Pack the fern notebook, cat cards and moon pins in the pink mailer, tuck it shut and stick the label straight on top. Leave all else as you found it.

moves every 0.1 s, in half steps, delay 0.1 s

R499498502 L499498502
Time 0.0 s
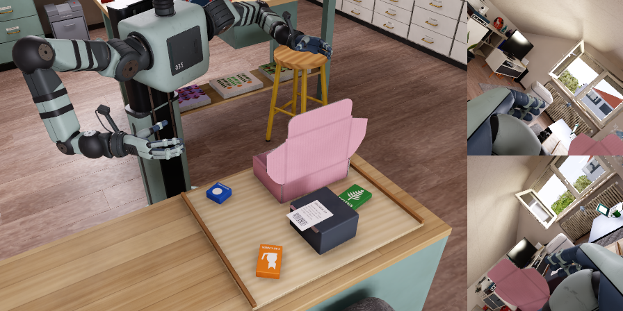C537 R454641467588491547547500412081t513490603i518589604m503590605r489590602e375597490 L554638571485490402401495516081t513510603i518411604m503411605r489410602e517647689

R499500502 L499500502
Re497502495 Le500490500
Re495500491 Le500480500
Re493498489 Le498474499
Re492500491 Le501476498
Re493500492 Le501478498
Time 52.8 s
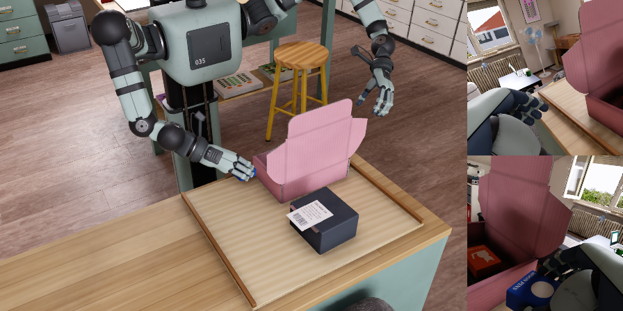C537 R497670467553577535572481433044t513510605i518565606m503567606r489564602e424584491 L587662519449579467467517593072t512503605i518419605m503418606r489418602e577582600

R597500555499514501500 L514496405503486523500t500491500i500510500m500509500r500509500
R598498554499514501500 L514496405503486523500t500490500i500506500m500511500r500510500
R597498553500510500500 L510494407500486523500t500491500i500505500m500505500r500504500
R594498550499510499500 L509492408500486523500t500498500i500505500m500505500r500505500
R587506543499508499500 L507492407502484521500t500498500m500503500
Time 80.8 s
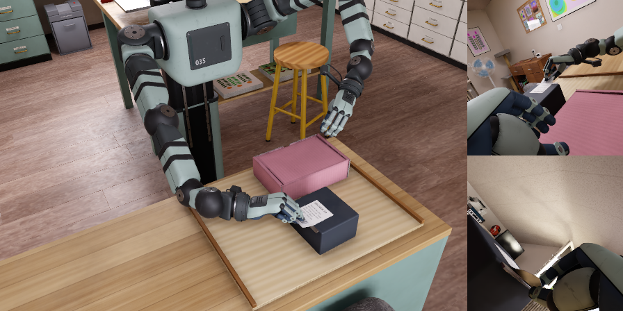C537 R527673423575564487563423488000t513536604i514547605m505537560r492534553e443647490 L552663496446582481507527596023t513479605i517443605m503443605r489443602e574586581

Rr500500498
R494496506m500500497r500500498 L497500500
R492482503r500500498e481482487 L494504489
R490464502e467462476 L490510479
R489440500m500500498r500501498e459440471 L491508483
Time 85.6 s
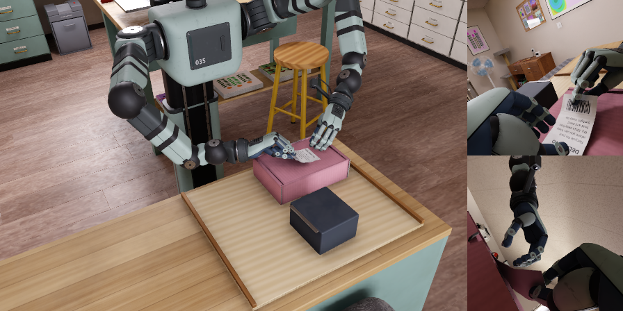C537 R529672480584552482554417513000t513536604i514545604m506538553r492536547e427625481 L543670490446582481507527596023t513479605i517443605m503443605r489443602e573590572

L480526492
L491516497
hold
Lt499500500
hold
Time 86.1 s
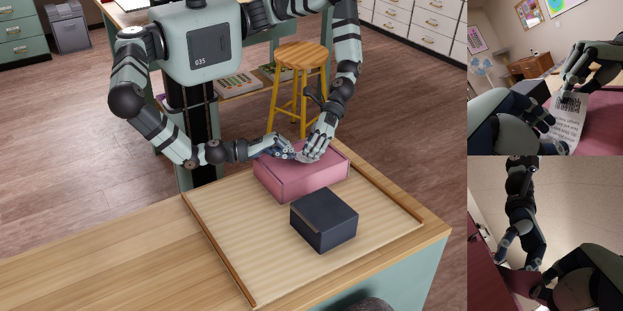C537 R529672480584552482554417513000t513536604i514545604m506538553r492536547e427625481 L540675488446582480507527596022t513478605i517443605m503443605r489443602e572593568

hold
L499504501
L499508501
Rt502508497i501492497m500500499 L499498501t498500499r500501500
hold
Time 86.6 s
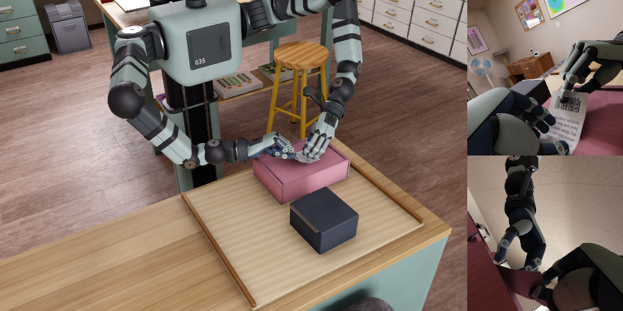C537 R529671480584552482554417513000t513536603i514545604m506538553r492536547e427625481 L540675488446582480507527596022t514477605i517443605m503443605r490442602e572594568

hold
Lt500501500
hold
hold
R499496501t502506498i501494498 L500504503
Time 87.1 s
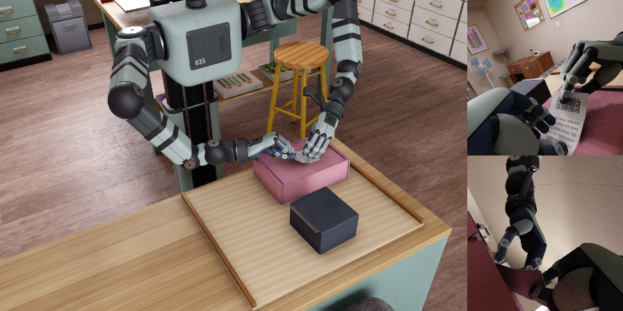C537 R529672480584552482554417513000t513536603i514545605m506538552r492536547e427625481 L540675488447582481507527596022t512478604i517443605m503443605r490443602e572593568

Rt500502499i500498499 L500510503497500500500
R499496501t500499500i500501500 Lt500500501r500499500
L500510503
R497496500t500499500i500501500
Rt500499500i500501500 Lt498502501
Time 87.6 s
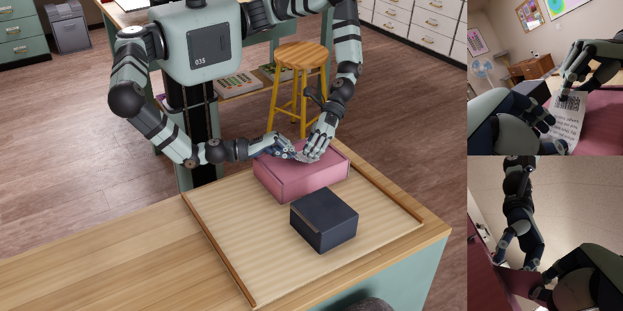C537 R529671480584552482554417513000t513535604i514546605m506538552r492536547e427625481 L540675489446582479507529596020t514476604i517443605m503443605r490442602e572594568

Rt500497500i499503500 Lt498503501
R497496500t500495500i499504500 Lr499501500
Lt497504500
Rt500497499 Lt497505500
Lt496505500
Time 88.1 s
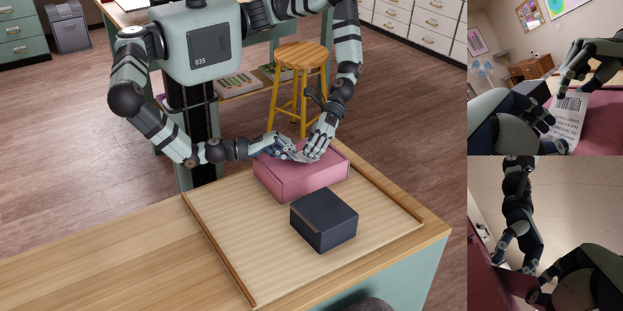C537 R529671480584552482554417513002t513529604i513549605m506538552r492536547e427624481 L540675489446582479507529596020t514476604i517443605m503443605r490443602e572594568

hold
Rt500501499
R486498495 Lt496505501
R476498488t500502500 Lt495505501
R466494483t499503500
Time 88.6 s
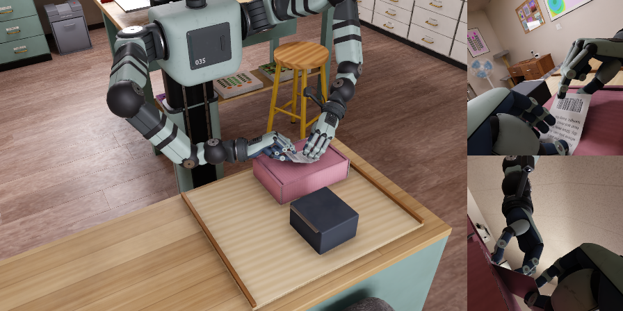C537 R528671480584552482554417513004t515528603i513550605m506538552r492536547e426624481 L540675488446582479507529595021t514477604i517443605m503443605r490443602e572594568

R460490481t497503500
R450480477t496503499
R443472478t499499500i500501500m500499504r500499503 L497508503t495506500
R435458478t500497501i500502501m500499503r500499504 L484510496t494506500
R430452477t500496501m500499506r500499504 L470510488r500502500
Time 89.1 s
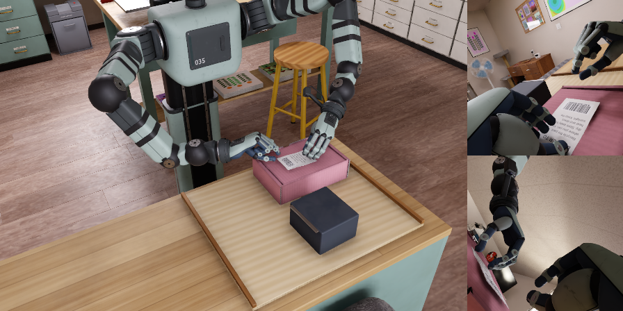C537 R515666474584552482554417513001t512530603i513550605m506537554r492535548e417620481 L540675488446582479507529596022t513477604i517443605m503443605r489443602e572594568

R450466485r500499505 L459510482r500501500
Rr500499504 L453510479499500499500t497505501r501500500
Rm500500502r500499503 L454512478r500499500
Rt500499500m500500502r500500502 L459512479499500499500t499505501r500499500
R500500500 L466512478493500496500
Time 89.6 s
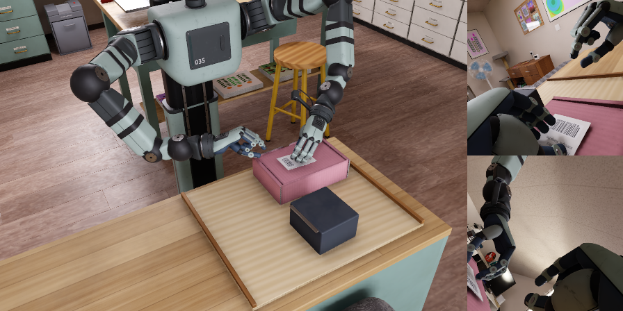C537 R508660472584552482554417513005t512527604i513552606m506536559r492534555e407613483 L530674483447582478507529595023t510478604i517443605m503443605r489443602e568594563

Ri499501500m500500502 L477510475487500493500t500505502
L500510483486500492500
Rm500500502 L521510495487500493500t498503501
L535510509
L543508519496500499500t493503500
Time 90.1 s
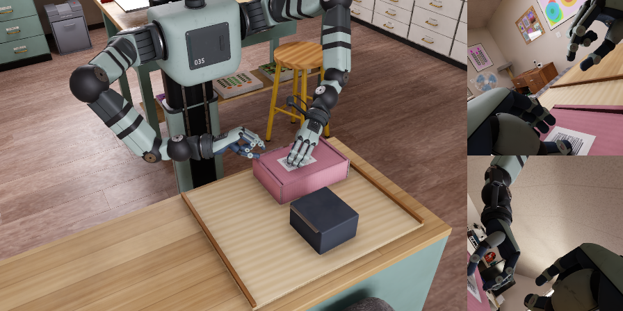C537 R507660471584552482554417513006t512526604i513553606m506536562r492534555e407613483 L529674479451582471509538592022t517478605i517443605m503443605r489443602e567596560

L546508525t492505500
L544508526t492506500
L543506519t491507500
L538506509
L525506494t492509501
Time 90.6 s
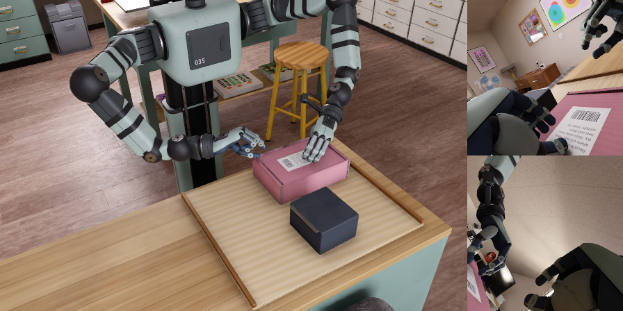C537 R507660471584552482554417513006t512526604i513553606m506536562r492534555e407613483 L540674483451582469509540591019t514475604i517443605m503443605r489443602e571597565

L510506479
L488508475t492509500
L470510476t492507500
L459512476
L454514475
